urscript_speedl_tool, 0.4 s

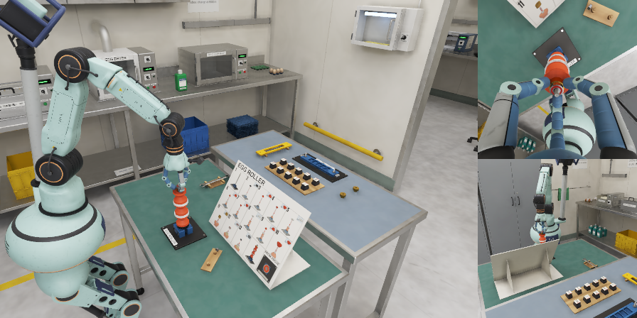R -220 671 1000, 1 100 0, -54 1 -84, 23, tips 0 -22 145, 16 10 145, -16 9 145. Base. Camera 902, 1 48 88, 100 -1 0

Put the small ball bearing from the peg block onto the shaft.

speedl(in_tool([0.000, 0.000, -0.019, 0.00, 0.00, 0.00]), a=5)
rq_move(193)
set_thumb([0.000, -0.008, 0.005])
set_index([0.021, 0.010, 0.009])
set_middle([-0.025, 0.013, 0.010])
set_base([0.000, 0.000, 0.000])
